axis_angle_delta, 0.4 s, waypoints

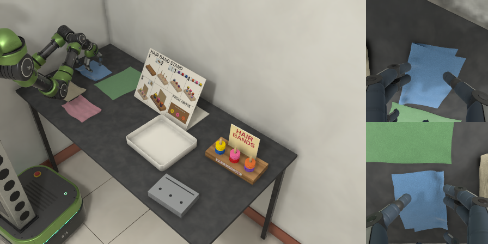R 674 -7 861, 4 0 -100, -99 13 -4, 55, tips 0 -37 146, 12 36 147, -12 36 147. L 687 118 861, 4 0 -100, 99 12 4, 55, tips 0 37 146, 12 -35 147, -12 -36 147. Base. Camera -586 -1556 2214, 59 42 -69, 58 -82 0

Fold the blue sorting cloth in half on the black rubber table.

right position: 2.5 -0.6 -5.2; rotation: 0.07 0.74 -0.67 3.7; gripper: 5.6; thumb: 0.0 0.0 0.0; index: 0.0 0.0 0.0; middle: 0.0 0.0 0.0
left position: 2.4 -0.6 -5.1; rotation: -0.14 0.99 0.00 2.8; gripper: 5.5; thumb: 0.0 0.0 0.0; index: 0.0 0.0 0.0; middle: 0.0 0.0 0.0
base: 0.0 0.0 0.0
